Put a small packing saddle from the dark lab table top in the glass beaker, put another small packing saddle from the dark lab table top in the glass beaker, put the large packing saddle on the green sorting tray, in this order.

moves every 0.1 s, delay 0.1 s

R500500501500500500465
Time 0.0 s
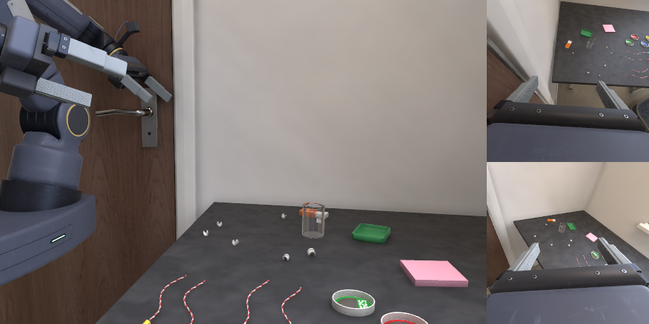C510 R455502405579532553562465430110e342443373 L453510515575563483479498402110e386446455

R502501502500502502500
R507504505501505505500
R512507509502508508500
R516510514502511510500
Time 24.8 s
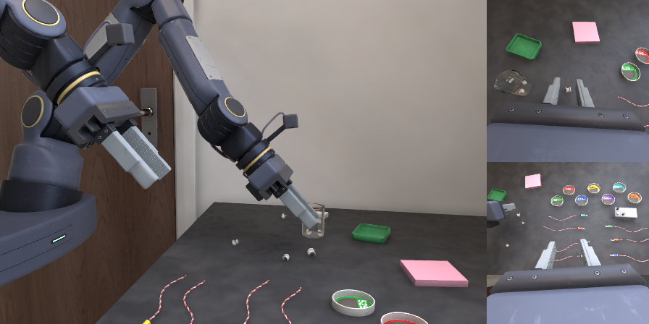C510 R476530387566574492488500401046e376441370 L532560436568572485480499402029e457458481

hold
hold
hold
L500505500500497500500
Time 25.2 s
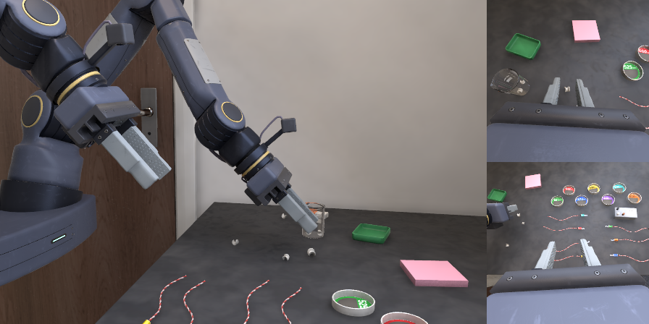C510 R476530387566575492488500401046e376441370 L531561435568572486480500402029e457458481

L501511500500495500500
L502515499500492500500
L503516500500490500500
L502516500500492500500
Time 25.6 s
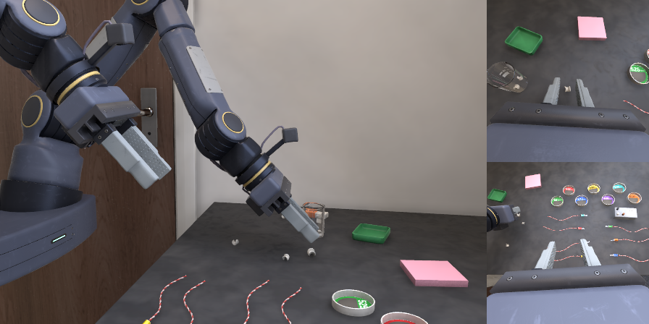C510 R476530387566575492488500401046e376441370 L533566435569572494491500400029e461463476

L500514501500495500500
L499511501
L499507500
hold
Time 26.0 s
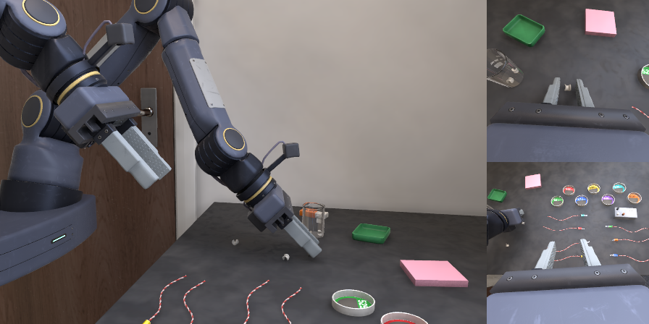C510 R476530387566575492488500401046e376441370 L533571435569572497495500400029e462466473

hold
hold
L499500501500500500471
hold
hold
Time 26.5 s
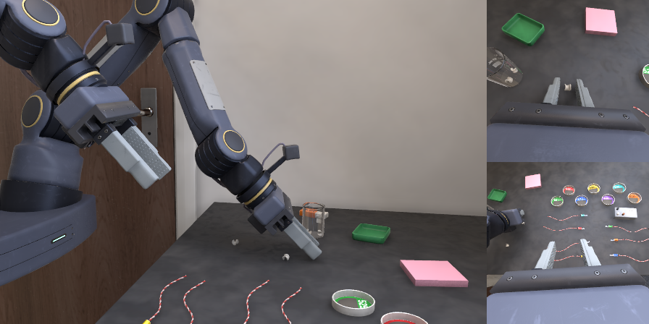C510 R476530387566575492488500401046e376441370 L533572435569572497495500400029e463466473

L500499500
hold
hold
hold
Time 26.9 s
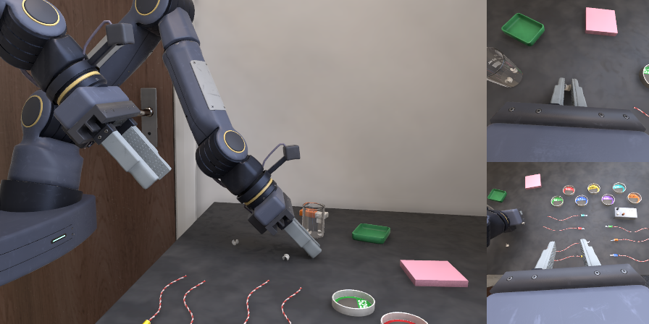C510 R476530387566575492488500401046e376441370 L533572435569572497495500400012e463466473

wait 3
L502489503500500501500
L508478508500500503500
L519472516500499506500
L530476524500499509500
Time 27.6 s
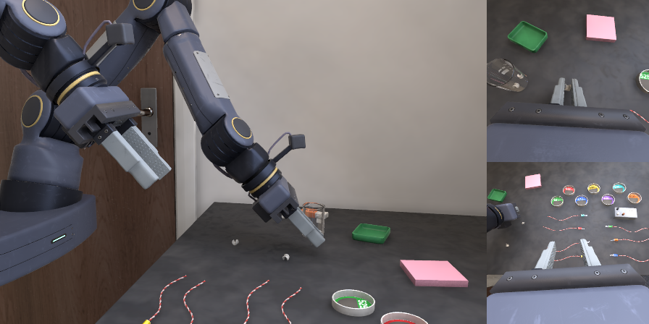C510 R475530387566574492488500401046e376441370 L537565438566575498496500400012e461463478

L538481529500500510500
L540488532500500509500
L540495533500500508500
L540501533500500508500
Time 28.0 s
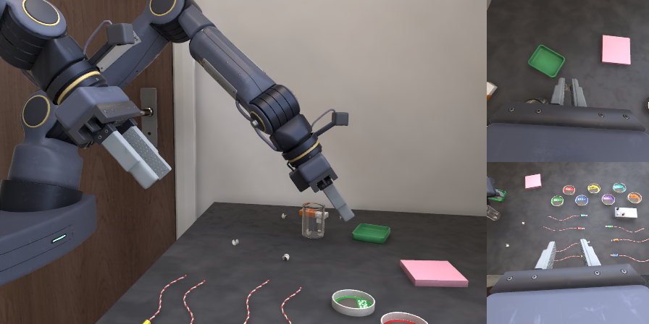C510 R476530387566574492488500401046e376441370 L553559450555583498497500400012e468469492

L534506527500501508500
L525509521501501508500
L515509512501500505500
L507508506
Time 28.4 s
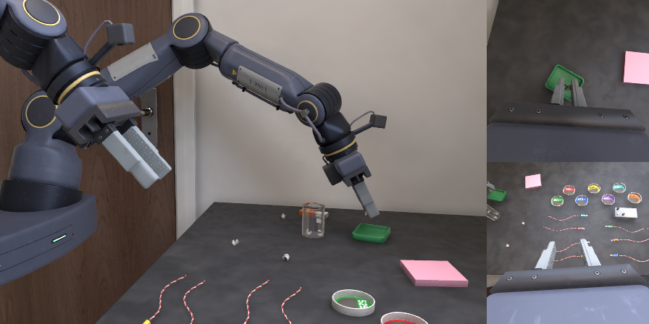C510 R476530387566575492488500401046e376441370 L565563460546589498497500400012e475480498

L501504502500500500500
L499501501
hold
hold
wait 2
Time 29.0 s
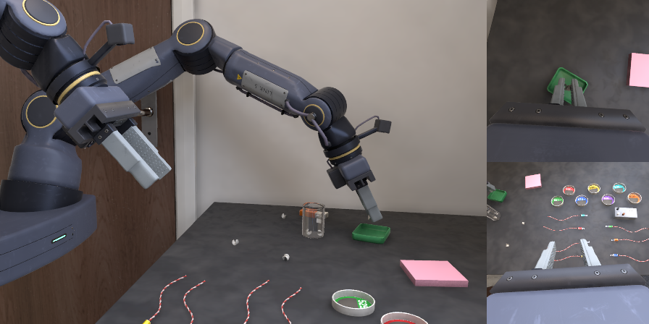C510 R476530387566575492488500401046e376441370 L565564460546589498497500400012e476482498

L499499499
hold
L499499499
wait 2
L500504500
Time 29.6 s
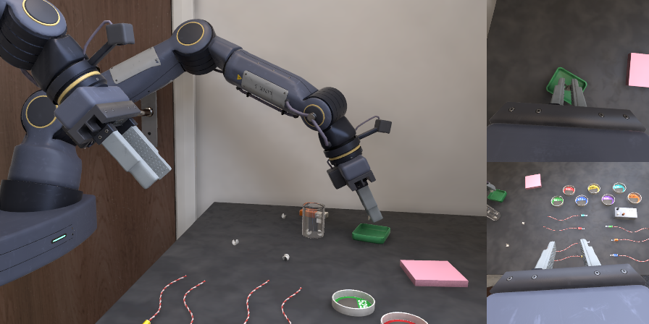C510 R476530387566575492488500401046e376441370 L565564460546589498497500400012e476482498

L501509501
L501513501
L500512501500500500500
L499509500
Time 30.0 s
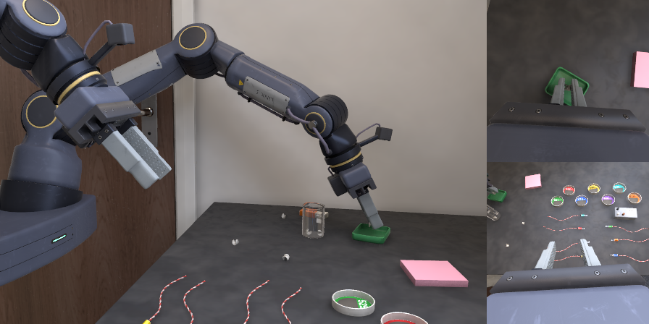C510 R476530387566575492488500401046e376441370 L566569460546589498497500400012e477484497

L499506500
hold
hold
hold
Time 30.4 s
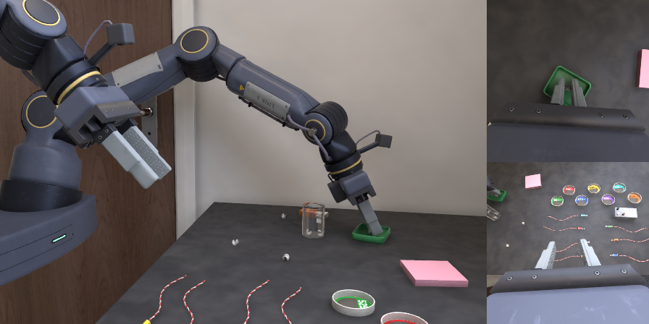C510 R476530387566575492488500401046e376441370 L566571460545589498497500400012e478485497

hold
L499499500500500500514
hold
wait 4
L499497500
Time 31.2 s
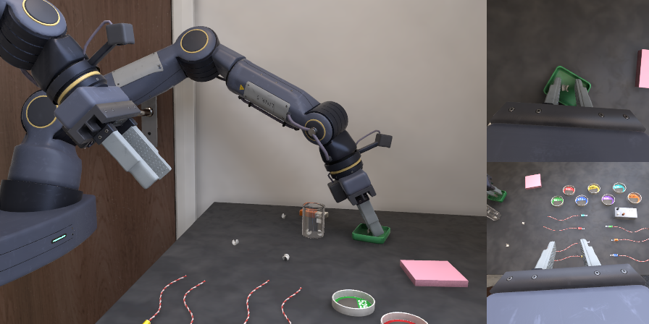C510 R476530387566575492488500401046e376441370 L566571460545589498497500400026e478485497

L498490500
L496479500500500500519
L490466501
L484458501
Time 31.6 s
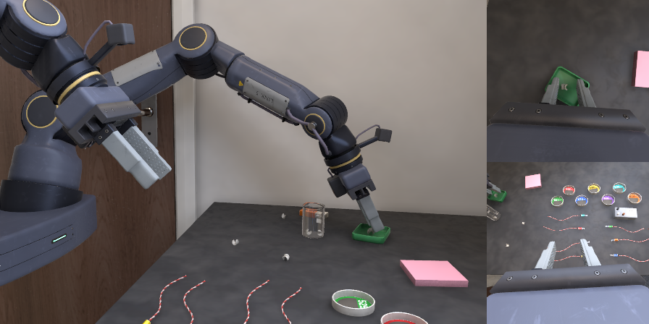C510 R476530387566575492488500401046e376441370 L565566460545589498497500400045e475481499

L478457500
L476464500
L479474501
L484481501
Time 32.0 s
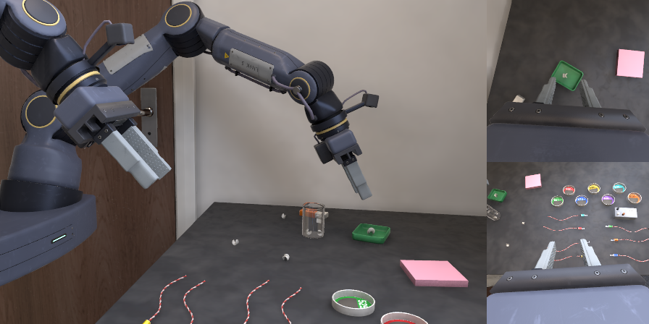C510 R476530387566575492488500401046e376441370 L557549460546589498497500400045e467469502

L491490500
L496496500
hold
hold
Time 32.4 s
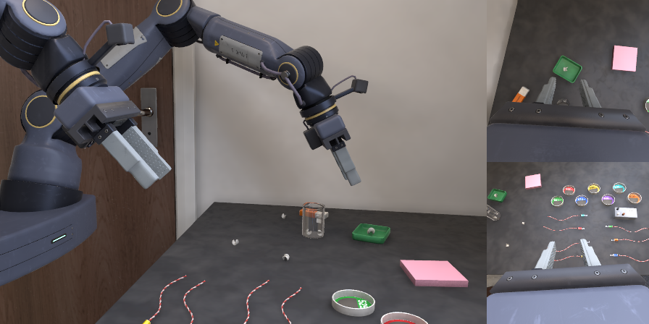C510 R476530387566575492488500401046e376441370 L553546460545589498497500400045e466467503

hold
hold
hold
hold
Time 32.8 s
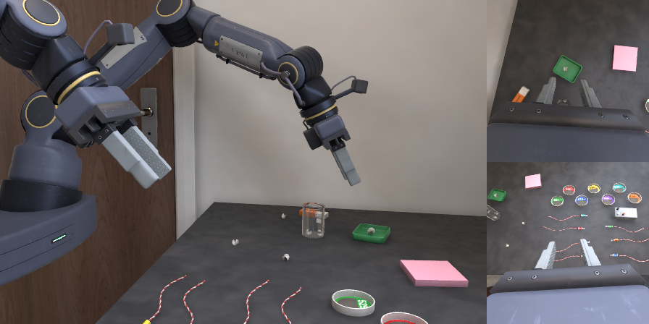C510 R476530387566575492488500401046e376441370 L553546460545589498497500400045e466467503

hold
hold
hold
hold
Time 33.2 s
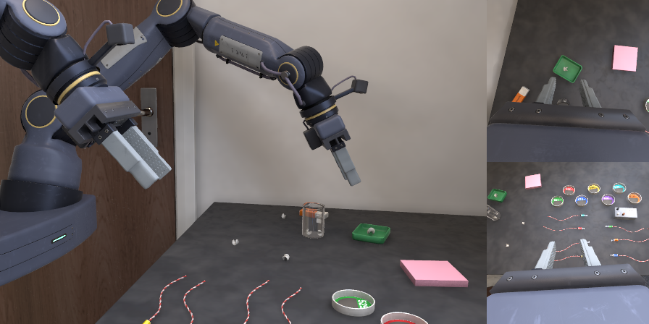C510 R476530387566575492488500401046e376441370 L553546460545589498497500400045e466467503

done
